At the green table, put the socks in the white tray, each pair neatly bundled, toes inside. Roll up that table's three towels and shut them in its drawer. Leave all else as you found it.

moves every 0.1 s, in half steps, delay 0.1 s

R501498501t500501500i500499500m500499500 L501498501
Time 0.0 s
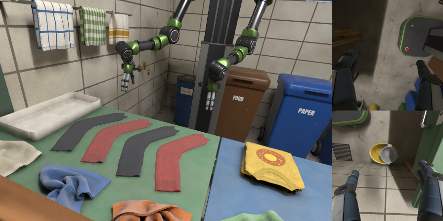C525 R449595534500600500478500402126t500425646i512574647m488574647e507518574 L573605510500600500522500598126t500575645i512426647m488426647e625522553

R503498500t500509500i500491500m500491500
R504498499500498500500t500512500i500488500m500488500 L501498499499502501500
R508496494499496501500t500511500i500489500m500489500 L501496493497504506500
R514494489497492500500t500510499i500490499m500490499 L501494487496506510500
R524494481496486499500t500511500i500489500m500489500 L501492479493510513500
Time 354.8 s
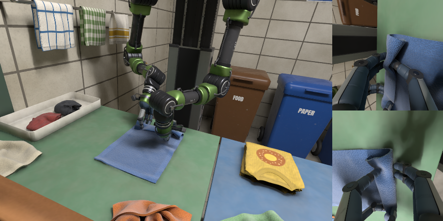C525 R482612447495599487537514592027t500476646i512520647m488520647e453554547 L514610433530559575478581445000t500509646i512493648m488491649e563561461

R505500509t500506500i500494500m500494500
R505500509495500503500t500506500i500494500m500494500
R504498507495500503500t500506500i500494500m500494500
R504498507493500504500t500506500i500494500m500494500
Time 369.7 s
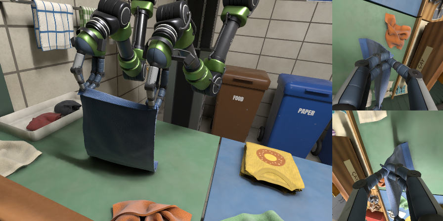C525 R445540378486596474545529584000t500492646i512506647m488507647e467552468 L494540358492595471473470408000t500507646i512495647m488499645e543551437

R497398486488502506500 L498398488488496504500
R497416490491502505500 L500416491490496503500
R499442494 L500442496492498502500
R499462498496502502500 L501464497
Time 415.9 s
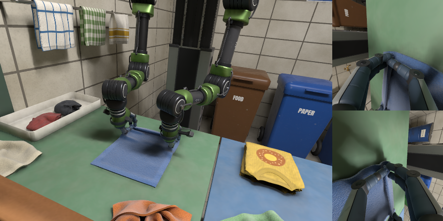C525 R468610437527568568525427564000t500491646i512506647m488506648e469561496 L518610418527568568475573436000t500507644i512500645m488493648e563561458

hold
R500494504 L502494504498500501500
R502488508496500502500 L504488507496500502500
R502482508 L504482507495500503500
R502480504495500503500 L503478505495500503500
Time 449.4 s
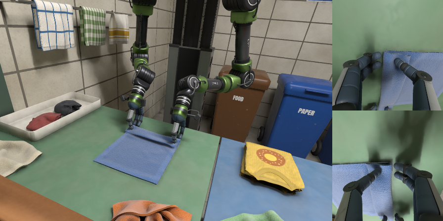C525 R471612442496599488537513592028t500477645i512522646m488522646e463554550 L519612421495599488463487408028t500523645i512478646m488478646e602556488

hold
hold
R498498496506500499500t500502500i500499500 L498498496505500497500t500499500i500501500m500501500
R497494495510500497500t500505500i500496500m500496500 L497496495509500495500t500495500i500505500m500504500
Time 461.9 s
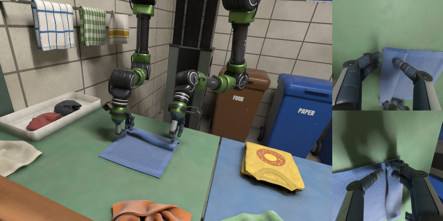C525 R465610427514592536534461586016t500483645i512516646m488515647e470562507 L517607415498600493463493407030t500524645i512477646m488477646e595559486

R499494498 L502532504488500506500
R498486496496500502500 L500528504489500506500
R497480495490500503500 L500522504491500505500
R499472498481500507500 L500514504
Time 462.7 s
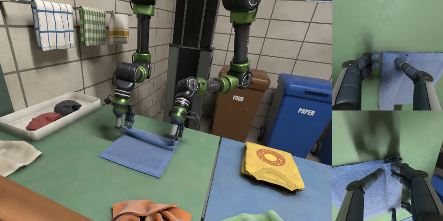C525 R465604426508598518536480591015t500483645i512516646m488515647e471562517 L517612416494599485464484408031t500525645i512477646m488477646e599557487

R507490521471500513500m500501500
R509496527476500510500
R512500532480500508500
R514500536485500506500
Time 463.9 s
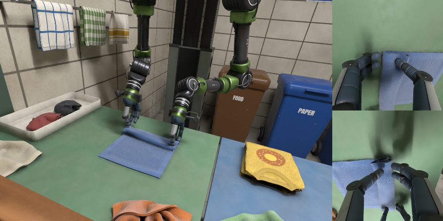C525 R468603435499600497537503593016t500483645i512516646m488516647e469558538 L517612416494599485464484408031t500525646i512477646m488477646e599557487

R501506502495500503500t500496500i500505500m500505500
R502512504489500506500t500492500i500508500m500508500
R501522506485500506500t500493500i500507500m500507500
R501528506485500506500 Lt500500499
R500534504485500506500
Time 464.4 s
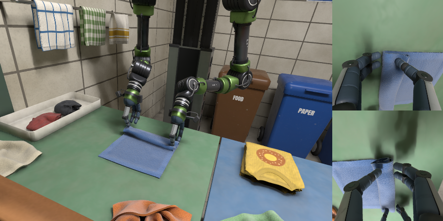C525 R468605435497600492537509592029t500476645i512522646m488523647e467557543 L517612416494599485464484408031t500525646i512477646m488477646e599557487

R502536504488500504500
R501532502490500503500
R501524502
R501516502 Lt500500501
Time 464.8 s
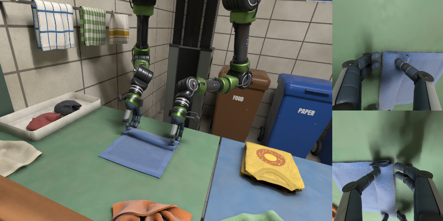C525 R468610436494599485537516592031t500475645i512523647m488523647e466556546 L517612416494599485464484408031t500525645i512477646m488477646e599557487

hold
hold
hold
R499500498503500501500t500504500i500496500m500496500 L499500498t500496500i500504500m500504500
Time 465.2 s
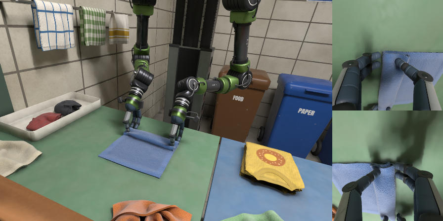C525 R468612436494599484537517591031t500475645i512523647m488523647e466556546 L517612416494599485464484408031t500525645i512477646m488477646e599557487

R498498496504500500500i500495500m500495500 L498498496502500499500t500495500m500505500
R499496494505500497500t500504500m500495500 L497496495504500498500t500495500i500504500
R499496494507500496500t500505500i500495500m500495500 L499496494505500497500t500495500i500504500m500505500
R498496496507500496500i500495500m500495500 L500496496507500496500t500495500i500504500m500505500
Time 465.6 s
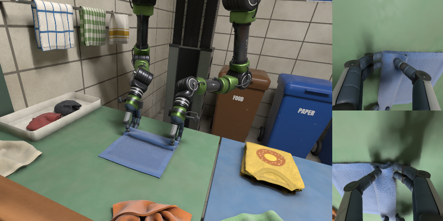C525 R468611435495599487537514592023t500479645i512519647m488519647e467556544 L517611415495599487464486408022t500521646i512481646m488482646e598558487

R498496496510500497500t500505500i500495500m500495500 L499496498510500497500t500495500i500505500m500505500
R499496498510500497500t500505500i500495500m500494500 L499496498510502497500t500494500i500505500m500505500
R499496498512500496500t500505500i500495500m500494500 L499496498512502496500t500494500i500505500m500505500
R501496497511500494500t500506500i500494500m500493500 L498496496512500494500t500494500i500505500m500505500
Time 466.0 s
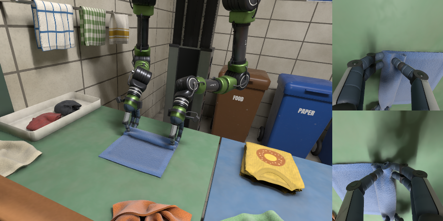C525 R468611435497600492537508592015t500483646i512514647m488515648e468558541 L517611415496600492463491408013t500516646i512485647m488486647e595559486

R500496496512498494500t500501500i500494500m500493499 L498498496512500494500t500493500i500505500m500506500
R499498498513500495500t500501499i500493499m500492498 L499498498512500494500t500493499i500506499m500507499
R499500498512500496500i500493499m500492499 L499500498512500496500t500497499i500506499m500507499
R499500498508500498500i500493499 L502500499i500506500m500508499
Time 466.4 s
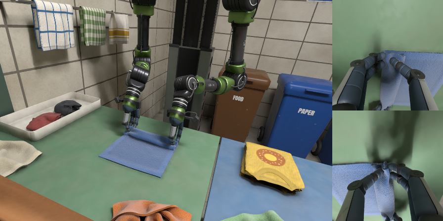C525 R468610434500600499537501593009t500483646i512509647m488509647e469559537 L516610414500600499463499407007t500513647i512489647m488488648e591560484

R500500500i500493499m500494499 Li500506500m500504499
Rt500501500i500493499m500493499 L501500502502500499500i500507499m500503498
Ri500495499m500495499 Li500508499
Rt500507498i500495498m500495498 Li500508499
Rt500512496i500491496m500492496 Lt500493497i500505497m500507497
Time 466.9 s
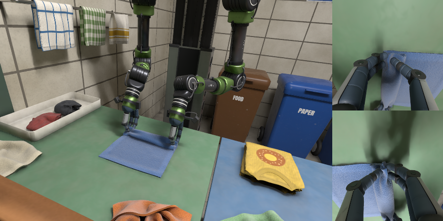C525 R468610434500600501537499593008t500481646i512506648m488505648e469559536 L516610414500600501463501407007t500515647i512493648m488489648e590560484

Rt500515495i500489495m500490495 Lt500489495i500508495m500510496
Rt500514495 Lt500485494i500510494m500513495
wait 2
R501498502502500499500 L500500500502500499500
R501498502504500498500 L502498499504500498500
R501494502509500495500 L503496501509500495500
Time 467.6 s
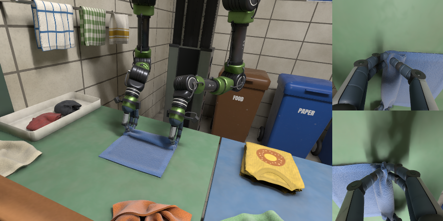C525 R468610434500600501537499593005t500482646i512505647m488504647e470559536 L516610414500600501463501407003t500513646i512493647m488491647e590560484

R499490503515500494500 L503490501515500494500
R498484501522500491500 L503486501522500491500
R498482501528500490500 L501482502528500490500
R499480498534500487500 L500482500532500488500
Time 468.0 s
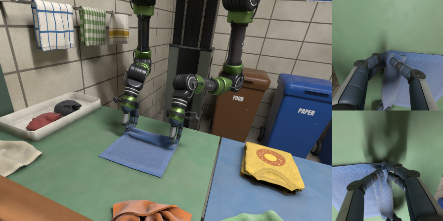C525 R468608435504599510537489592005t500482646i512504647m488504647e471561530 L517609415504599510463511408003t500512646i512493647m488490647e585561481

R499482498537500485500 L502482499536500486500
R499482498537500485500 L501482497537500485500
R498482496537500485500 L501482497539500484500
R498484496539500484500 L498484496539500484500
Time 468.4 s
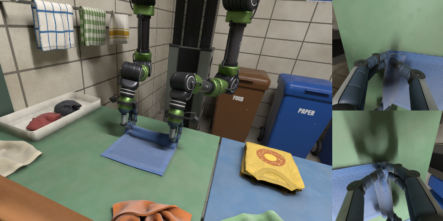C525 R467606435512595529535468588004t500483646i512504647m488505647e471562517 L517606415511595529465531412003t500511645i512493647m488490648e576562473

R497486495539500484500 L498486496539500484500
R497490495539500484500 L498490496539500484500
R497494495539500484500 L500494496539500484500
R497500495543500482500 L499500494543500482500
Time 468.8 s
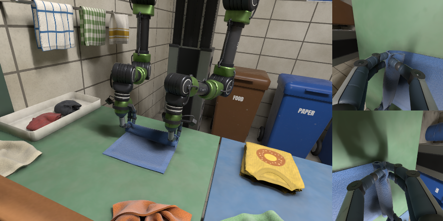C525 R467604434520585549531447579004t500483646i512504647m488505647e470562504 L517604414519585549469553421002t500511645i512493647m488490648e567562464

R497504495544500482500 L499502494543500482500
R496506493544500484500 L496506493543500482500
R495506491539500484500 L496508493539500484500
R497506490532500488500 L498508492534500487500
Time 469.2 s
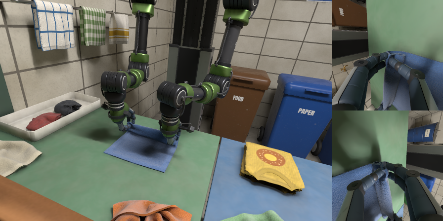C525 R467604433527568568525427564004t500483646i512505647m488505647e468560491 L517604414527569568475573436002t500510645i512493647m488489648e559560453

R496506488524500490500 L497506490527500491500
R494506485517500494500 L495504487517500494500
R493504481512500496500 L493502481510500497500
R493502481 L492502480505500497500
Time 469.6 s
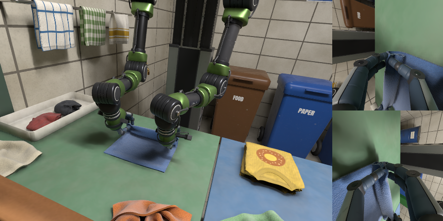C525 R466605431531557577521417553004t500484645i512505647m488505647e466558483 L516605412530556577479583448002t500510645i512493647m488489648e555557447

R493502481 L493502481
R494502488 L495502487
R496500493500500500500 L498502492
R499500498
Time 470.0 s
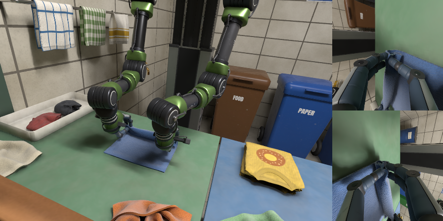C525 R465605428531555578520416551004t500484645i512505647m488504647e465557479 L515606409531555578480584449002t500510645i512493647m488489648e553556444

hold
hold
R499498498 L499498498
R496498493 L496498493
R494500488496500502500 L494500485496500502500
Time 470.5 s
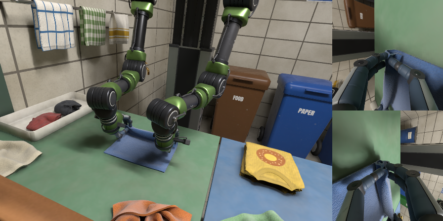C525 R465605428531555578520416551004t500484645i512505647m488504647e465556479 L514606408531555578480584449002t500510645i512493647m488489648e553556443

R493502481493500504500 L493502479493500504500
R492506480485500506500 L493506477485500506500
R493508481478500509500 L491508478478500509500
R495510487470500511500 L494510483470500511500
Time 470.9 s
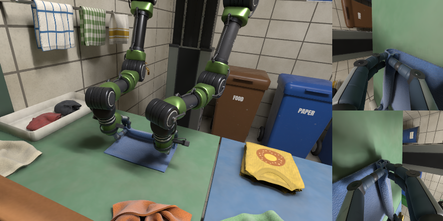C525 R463606425530559575522419555004t500484645i512505647m488504647e465556478 L513607405530559575478581445002t500510645i512493647m488489648e552556442

R498512492466500513500 L494512489466500513500
R501510497470500511500 L498508496470500511500
R502506499478500509500 L498506501478500509500
hold
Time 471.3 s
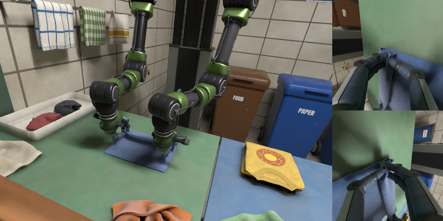C525 R463608423526573564527431568004t500483646i512505647m488504647e467559485 L512609402525573564473569432002t500511645i512493647m488490648e556558448

hold
hold
R501500502498500501500
R501498502
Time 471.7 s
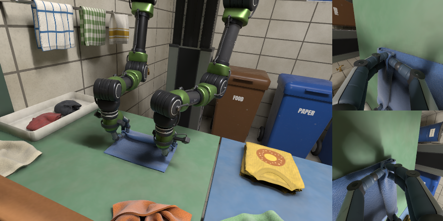C525 R463609422524575561528434570004t500483646i512504647m488504647e467559486 L512609402524575561472566430002t500511645i512493647m488490648e556558449

L501498502
hold
R500500500495500503500t500511496i500493497m500493497 L500500500495500503500t500491496i500509496m500511495
R499500498485500506500t500507497i500500498m500500498 L499500498485500506500t500497498i500502498m500504497
